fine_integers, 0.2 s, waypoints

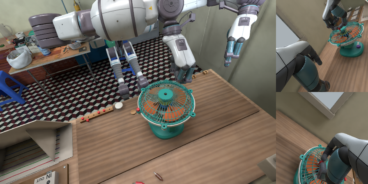R 800 63 1066, -5 -11 -99, 100 -8 -4, 0, tips 24 43 133, 27 70 135, 9 55 79. L 782 319 1061, 12 -12 -99, -70 70 -17, 38, tips 22 -18 153, 22 -98 155, 9 -54 92. Base. Camera 1143 -180 1454, -67 14 -73, 35 93 -13
79954,6283,106590,22620,21016,-1714,0,2396,4303,13299,2719,6969,13536,901,5521,7869,78167,31947,106147,-11715,28364,-2394,3813,2162,-1762,15305,2153,-9812,15470,888,-5419,9239,0,0,0

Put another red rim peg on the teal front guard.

81844,10168,104477,22148,21612,-1538,0,2513,5080,12966,2851,6249,13186,901,5523,7859,78162,31976,106173,-11713,28362,-2421,3823,2184,-1785,15303,2204,-9813,15484,889,-5421,9251,3,16,-2
